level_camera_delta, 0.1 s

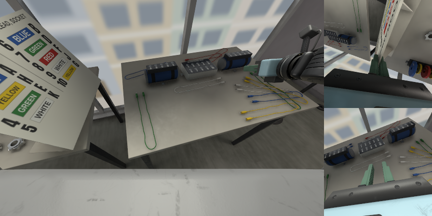R 353 254 378, -6 58 81, 100 0 8, 25. L -489 129 317, 34 90 28, -93 37 -6, 3. Base. Head 0 54. Camera 1301, 0 81 59, 100 0 0

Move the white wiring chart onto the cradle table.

R500500500 L459505499500487500501
